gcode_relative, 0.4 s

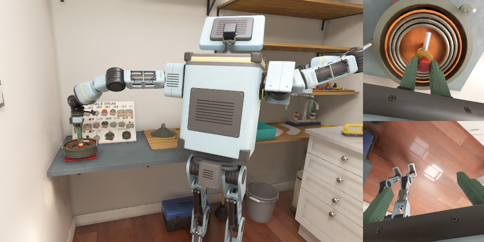R 326 -348 1117, 0 0 -100, 0 -100 0, 110. L -228 786 925, -1 -1 -100, -73 -69 1, 21. Base. Camera -1114 -288 1359, 88 41 -25, 43 -90 3

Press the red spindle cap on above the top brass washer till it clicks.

T2 G91 G1 X-0.3 Y0.1 Z-9.6 A0.0 B0.0 C0.0 S8.9
